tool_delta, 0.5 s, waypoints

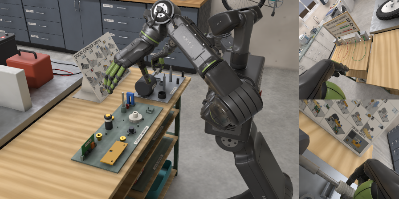R 39 864 1813, 1 100 1, -92 0 39, 9, tips 15 29 124, 15 62 125, 6 45 62, -10 42 56, -22 42 51. L -64 431 818, 0 100 -1, 95 0 30, 96, tips 15 12 123, 21 -106 124, 4 -106 125, -13 -107 122, -28 -104 102. Base. Camera 939, -1 51 86, 100 1 0

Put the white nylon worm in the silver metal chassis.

R514499501500501500491t502519494i503483494m500500500r500500500l501499501 L499500500500500500500 B500501500
